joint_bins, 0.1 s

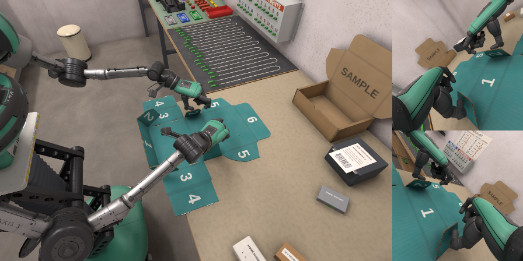R joints 32 20 -31 80 48 -42 -21, 611 -70 59, 29 22 -93, 73 58 36, 28, tips 16 17 107, 16 76 107, 6 43 74, -10 40 66, -21 39 60. L joints 31 23 -31 84 42 -41 -12, 606 84 59, 30 -19 -94, -77 53 -35, 28, tips 16 -17 107, 16 -77 107, 6 -43 75, -10 -40 66, -22 -39 59. Torso joints 340. Base. Camera 419 -531 693, 17 62 -76, 95 -30 -4

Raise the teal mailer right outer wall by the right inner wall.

132 132 129 121 154 121 100 75 128 128 128 128 128 128 128 128 128 128 128 128 128 128 128 133 134 127 123 157 124 101 75 128 128 128 128 128 128 128 128 128 128 128 128 128 128 128 128 128 128 128
